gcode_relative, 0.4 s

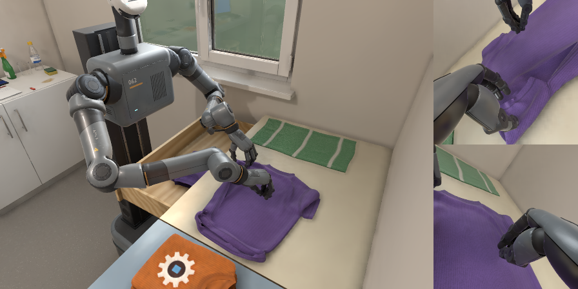R 630 28 195, 16 21 -96, 60 76 26, 0, tips 15 42 123, 24 53 125, 6 52 125, -13 51 121. L 462 150 175, -1 0 -100, -100 -3 1, 41, tips 17 -18 124, 26 -75 125, 6 -76 125, -15 -76 121. Base. Camera 957 -645 911, -51 65 -57, 80 61 -2

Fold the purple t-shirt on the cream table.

T1 G91 G1 X26.5 Y48.6 Z-10.2 A2.7 B-1.6 C-9.6 S0.0
T2 G91 G1 X-0.5 Y0.0 Z-8.8 A0.0 B0.0 C0.0 S41.1
